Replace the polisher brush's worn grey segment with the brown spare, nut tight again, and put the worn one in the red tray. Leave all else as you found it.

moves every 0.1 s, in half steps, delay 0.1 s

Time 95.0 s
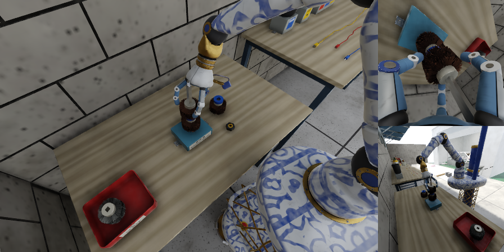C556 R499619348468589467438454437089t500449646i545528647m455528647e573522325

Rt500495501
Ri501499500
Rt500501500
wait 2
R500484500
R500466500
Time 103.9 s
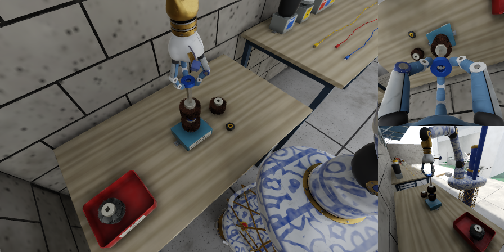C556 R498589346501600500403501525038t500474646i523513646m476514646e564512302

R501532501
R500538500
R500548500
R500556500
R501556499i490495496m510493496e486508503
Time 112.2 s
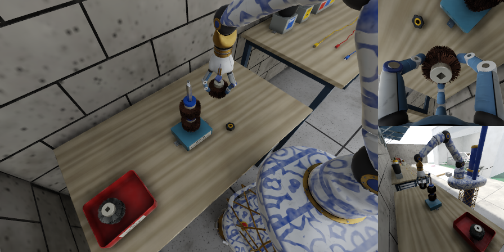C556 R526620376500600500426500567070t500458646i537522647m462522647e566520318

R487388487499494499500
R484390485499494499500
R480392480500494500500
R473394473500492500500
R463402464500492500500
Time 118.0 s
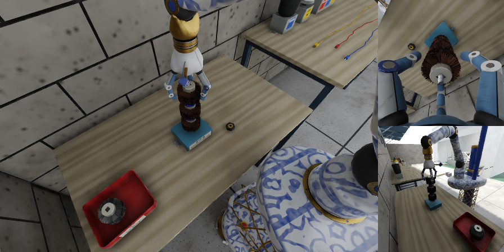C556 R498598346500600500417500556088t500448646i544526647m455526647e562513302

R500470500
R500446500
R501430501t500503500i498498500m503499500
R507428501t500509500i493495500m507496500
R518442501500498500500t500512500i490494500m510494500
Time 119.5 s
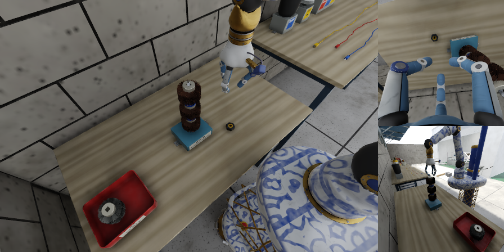C556 R533600351499600500400499500042t500470646i525514645m476514646e582504295

R523606503500456500500e475516534
R518604501501460499500e471520541
R516604501501462499500e472526548
R516606501500462500500
R514598503500464500500
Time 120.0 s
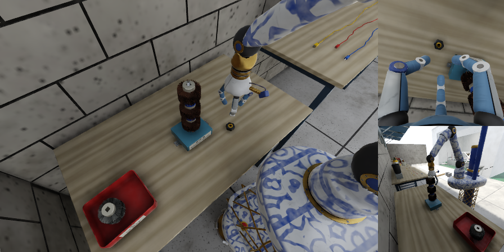C556 R538628352500600500407500463050t500467646i529517647m472516647e576509305

R513588501501468501500
R508564500501478501500
R506540500501486501500
R503518500
R500504500500498500500
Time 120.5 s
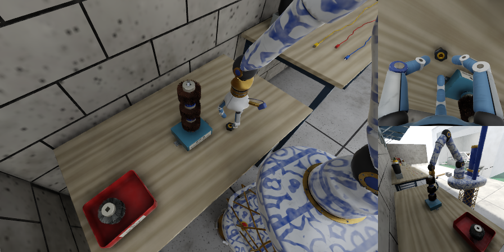C556 R540646353500600500418500443050t500467646i529517647m472516647e571517317

R500498500
hold
R501502501
R500514500
R500530500500498500500
R500548497500496500500
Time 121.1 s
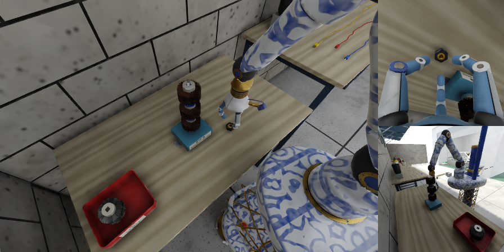C556 R541648353500600500418500443050t500467646i529517647m472516647e571518318

R500560497
R501554499
R500538500
R500516500
hold
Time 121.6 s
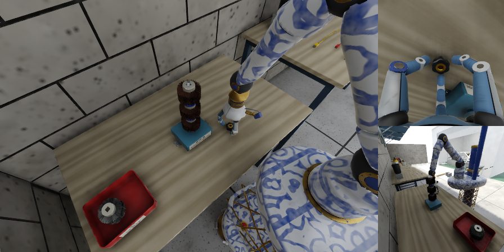C556 R540660352500600500419500442050t500467646i529517647m472516647e565525325

R500500500
Rt500502500i497498500m503499500
Rt500508500i492495500m508496500
Rt500512500i489493500m511494500
Rt500512500i489494500m510494500
Rt500502499i496498498m504498498
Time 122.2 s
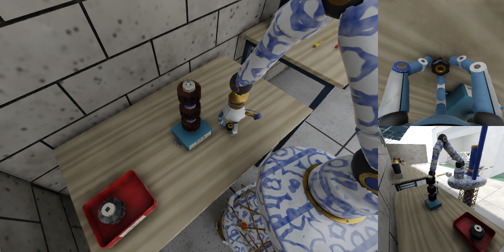C556 R540661352500600500419500442033t500475647i521512647m479512647e565526325

Rt500505497i491494495m509495495
Rt500510494i485491491m515491491
Rt500513495i484490492m516491492
Ri484491492
hold
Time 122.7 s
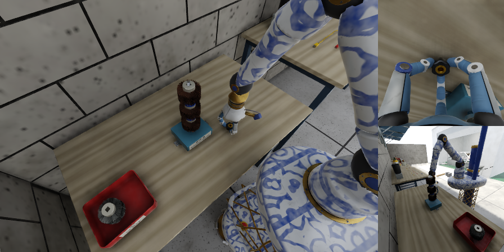C556 R540661352500600500419500442029t500477646i520511646m481511646e565526325

hold
R500486500
R500470500500498500500
R499452499500492500500
R496438499500482500500
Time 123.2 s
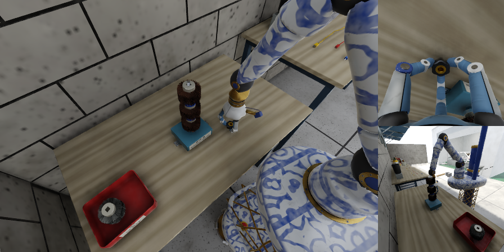C556 R540657352500600500419500441029t500477646i520511646m481511646e566524324

R490418499500466500500
R487402499500452500500
R486394500500446500500
R484388499499442499500
R484388499499442499500
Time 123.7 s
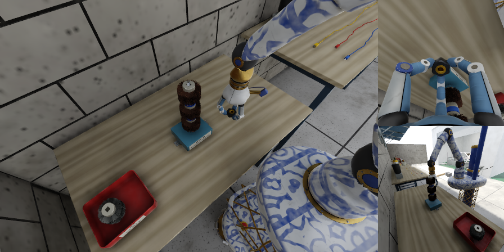C556 R538633352500600501447501415029t500477646i520511646m481511646e577513313

R482390499497440500500
R476390499497438500500
R469390498499434501500
R460392495499434501500
R452396492499434499500
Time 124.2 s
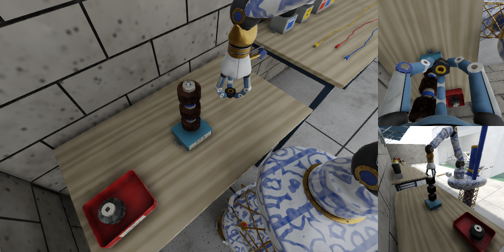C556 R532604351500600501500501400029t500477646i520511646m481511646e584506301

R439404494499438499500
R429414492499442501500
R416424491499442501500e466514523
R408434488500442500500
R408444488500446500500
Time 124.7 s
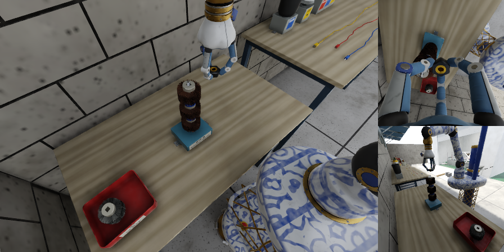C556 R514580349500600501552500415029t500477646i520511646m481511646e581507302

R415450490499450501500
R436464494499462501500t500512495m514491494
R459478496500478500500
R480490497500490500500
hold
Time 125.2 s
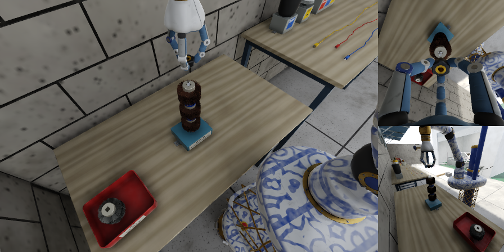C556 R498570347500600500577500437029t500477646i520511646m481511646e570513309

hold
hold
R501514499
R501532499
R503550500
R504558499
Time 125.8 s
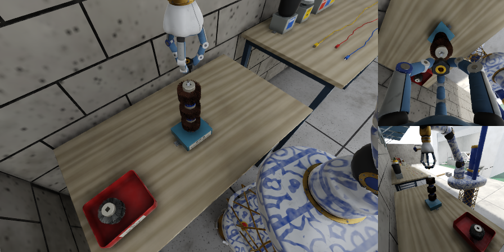C556 R498574346500600500578500437029t500477646i520511646m481511646e570513310

R503550497
R501532499
R500522500i486490493m515491493
R501516501
R500508500
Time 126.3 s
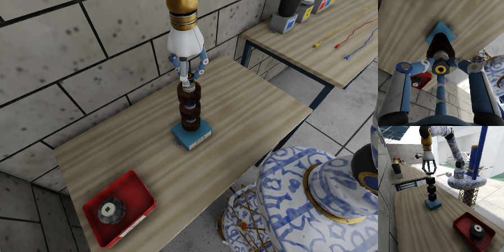C556 R498585346500600500578500437029t500477646i520511646m481511646e570513311

hold
hold
hold
R500500500500524500500
R500500500500568500500
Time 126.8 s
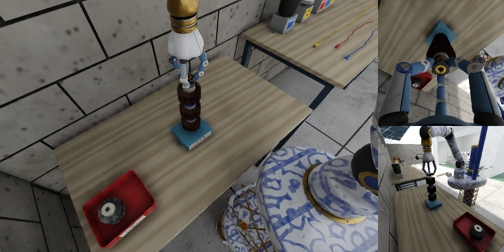C556 R498586346500600500574500432029t500477646i520511646m481511646e570513311

R500502500500602500500
R500502500500614500500
R500502500500616500500
R500502500501616499500
R500502500501614499500i484492493m513491493
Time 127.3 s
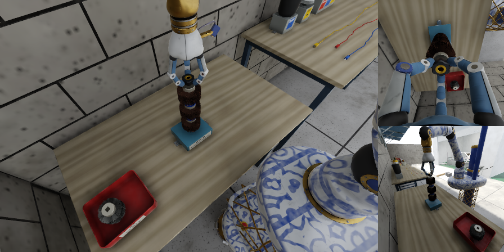C556 R498587346500600500495500400029t500477646i520510646m481511646e568513308

R500502500500618500500
R500502500500616500500
R500502500500616500500
R500502500500614500500
R500502500500616500500
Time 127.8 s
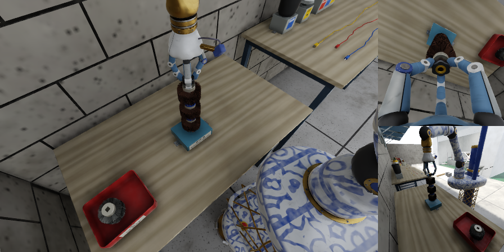C556 R498587346500600500407500464029t500477646i520511646m481511646e566512303

R500500500500616500500
R500502500500616500500
R500502500501614499500
R500502500501614499500
R501502501500614500500
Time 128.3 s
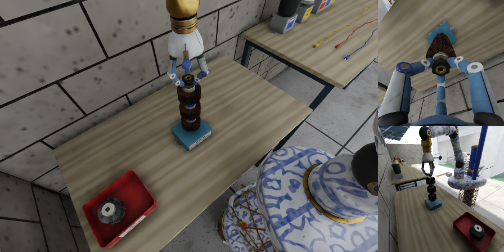C556 R498587347500600500416500554029t500477646i520511646m481511646e564512301

R503502500501618501500
R501502499500616500500
R501502499500614500500
R500502500500614500500m514490493
R501500499501616499500
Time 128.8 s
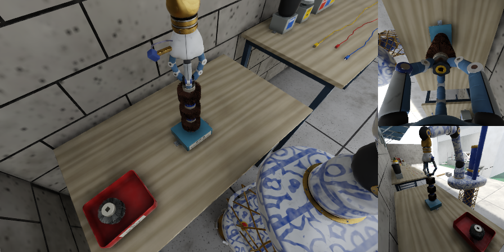C556 R498587347500600500506500600029t500477646i520511646m481511646e562512298

R501500499501616499500
R501502499503616500500
R501502499501616501500
R500502500500616500500
R500502500500616500500
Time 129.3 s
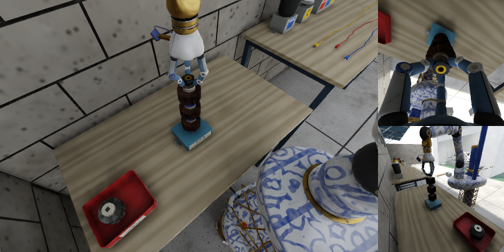C556 R498587346499600500589501545029t500477646i520511646m481511646e560512295

R500500500501614499500
R500500500501616499500
R500502500500616500500
R500502500500590500500
R500500500500546500500
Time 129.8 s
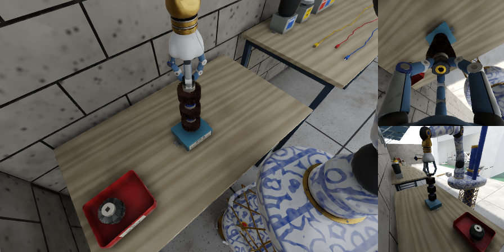C556 R498587346500600500584500446029t500477646i520511646m481511646e557513292

hold
hold
Rt500510496i488494495m510492495e490502487
Rt500503499i496498499m504497499
Rt500499500i501500500m500501500
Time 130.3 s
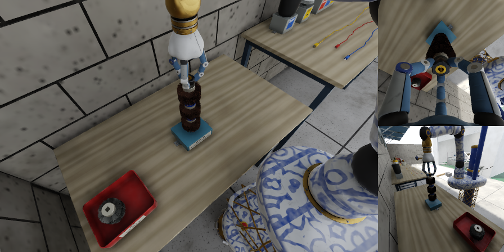C556 R498587346500600500578500438029t500477646i520511646m481511646e555513290

Rt500499500i501500500m499501500
R500502500t500498500i502501500m499501500
Rt500498500i502501500m498501500
Rt500494500i506504500m494504500
Rt500494500m494504500
Rt500496500m495503500
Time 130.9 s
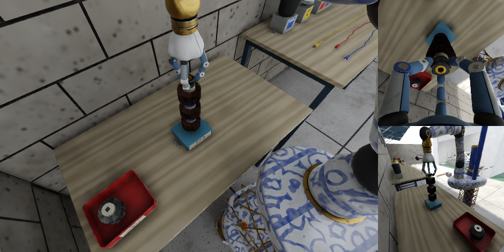C556 R498587346500600500578500438037t500472646i523513647m478513647e555513289

hold
R500500500500492500500
R500500500500452500500
R500500500500406500500
R501500501500382500500
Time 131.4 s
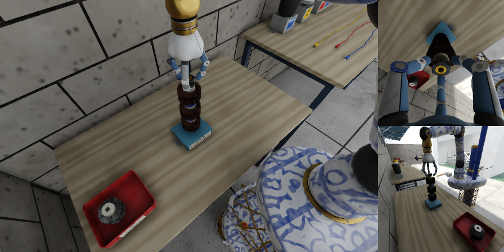C556 R498587346500600500586500449047t500468646i528516647m473516647e555513290

R500500500500376500500
R500498500500376500500
R500498500499376499500
R500500500497376500500
R500500500497376500500
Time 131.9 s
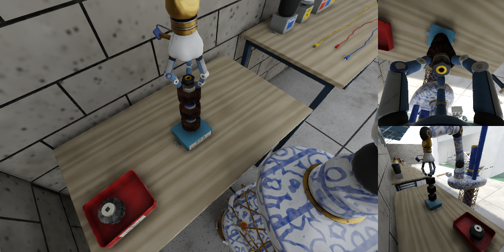C556 R498587346500600500585500553047t500468646i528516647m473516647e558512294

R501498499499376501500
R500500500500376500500
R500500500500376500500
R500500500499378501500
R501498501497376500500
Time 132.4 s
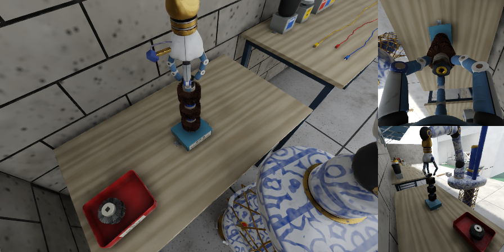C556 R498587346500600500488500599047t500468646i528516647m473516647e561512297

R500500500499376499500
R500500500500376500500
R500500500500376500500
R501498501500376500500
R500500500499376499500
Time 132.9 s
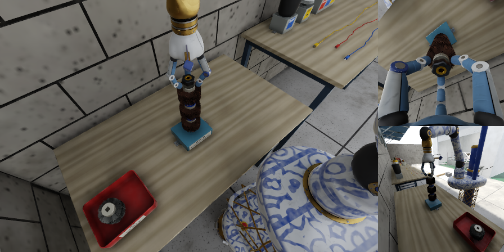C556 R498587346500600500406500533047t500468646i528516647m473516647e564511301

R500500500497376500500
R500500500497376500500
R500500500500376500500
R500498500500376500500
R500498500500376500500
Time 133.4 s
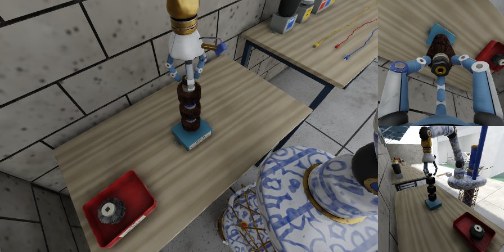C556 R498587346500600500429500429047t500468646i528516647m473516647e566512304

R501500501499376501500
R500500500499378501500
R500498500500376500500e504504510
R500500500500374500500
R501500499500384500500t500502501i497499500m503498500
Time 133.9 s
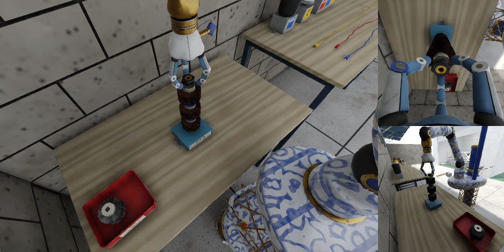C556 R498587346500600500544500410047t500468646i528516647m473516647e569513309

R500500500500428500500t500508501i492496500m508495500
R500500500500472500500t500512500i489494500m511493500
Rt500503499i497498499m503498499
R500498500500500500500t500507497i491495496m509495496
Rt500512494i485491492m515491492
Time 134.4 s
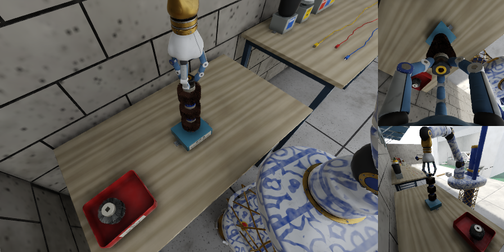C556 R498587346500600500578500437033t500475647i521512647m479512647e570513310

R500498500500508500500t500517493i480489490m520489490
R500498500500550500500t500515494
R500498500500596500500
R501498499500620500500m518489490
R501498499500624500500
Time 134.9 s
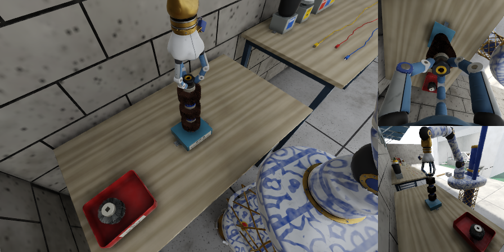C556 R498587346500600500543500410029t500478646i520511646m481512646e569513309

R501498499501626499500
R501498499501624499500
R501498499501624499500
R501498499500624500500
R500498500500626500500
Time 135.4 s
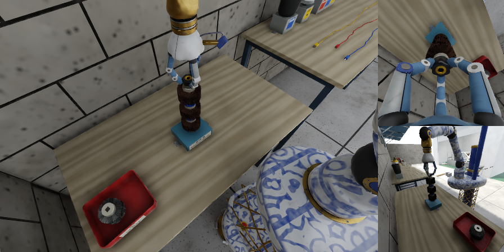C556 R498587346500600500428500430029t500477646i519511646m481511646e566512304

R501498499500624500500
R501498499501622499500
R501498499501622499500
R501498499501622501500
R501498499501624501500
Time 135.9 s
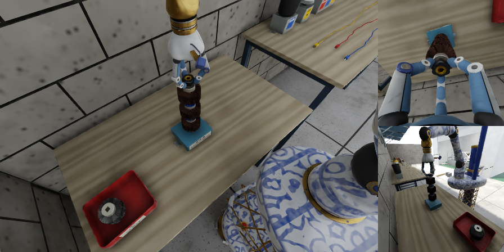C556 R498587346500600500403500523029t500477646i519511646m481511646e564512301

R501498499500624500500
R500498500501624499500
R500498500501624499500
R500498500500624500500
R500498500501624501500
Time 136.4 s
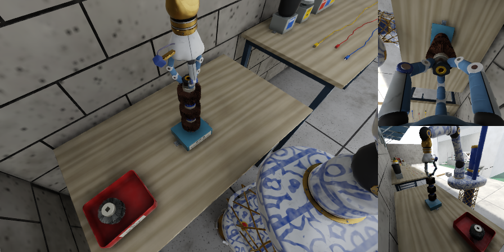C556 R498587346500600500479500598029t500478646i520511646m481511646e562512298

R501498499503622500500m518488490
R501498499501624499500
R500498500500626500500
R500498500500624500500
R500498500501622499500
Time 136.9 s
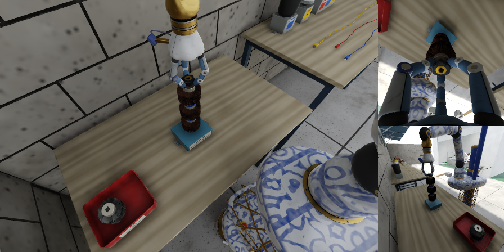C556 R498587346500600500579500561029t500478646i520511646m481511646e559512295

R500498500501622499500
R501498499503624500500e484502479
R501498499501626501500
R500496500500614500500
R500496500500572500500
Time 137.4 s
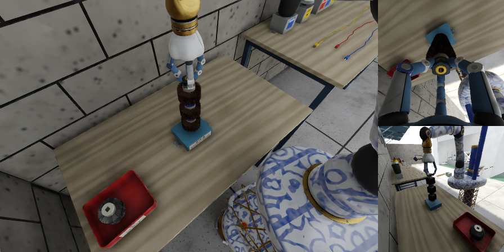C556 R498588346499600500590500456029t500477646i520511646m481511646e556513290

R500498500501528499500
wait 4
R501496499
hold
hold
Rt500507497i490495496m509494496
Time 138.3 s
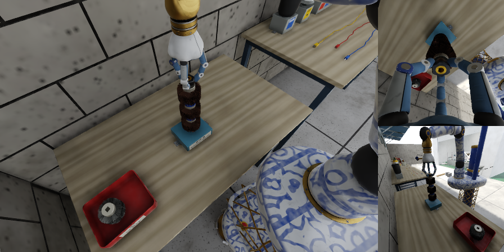C556 R498588346500600500578500437029t500477646i520511646m481511646e555513289

Rt500501500i499500500m501500500
R500496500t500499500i501500500m499500500
R500496500t500499500i501501500m499501500
Rt500498499i501501499m498501499
Rt500498499i502501499
Rt500494500i506503500m494503500
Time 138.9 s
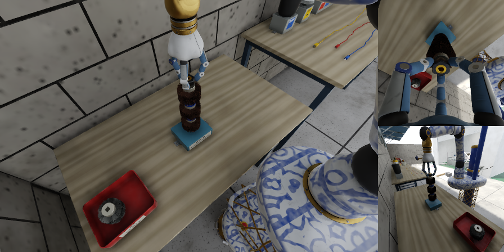C556 R498587346500600500578500437034t500474646i522513646m479512646e555513289

Ri505503500
hold
hold
R501500501500474500500t500499500m499501500
R501500501500426500500
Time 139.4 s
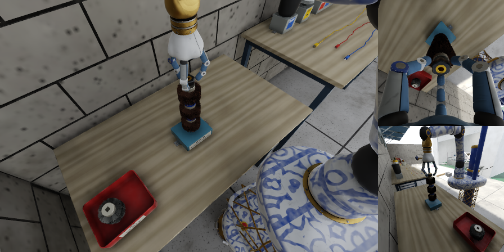C556 R498587346500600500579500439046t500469647i527516646m473515647e555513289

R500500500499390501500
R499500499497378500500
R500498500499376499500
R500498500500378500500
R501500499499376501500
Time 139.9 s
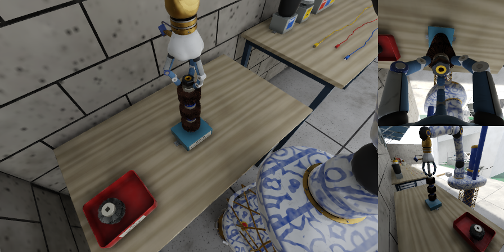C556 R498587346500600500594500533047t500469646i527516646m473516647e557513293

R503500500499376501500
R500500500500378500500
R500500500500378500500
R500500500499376499500
R500500500499376499500
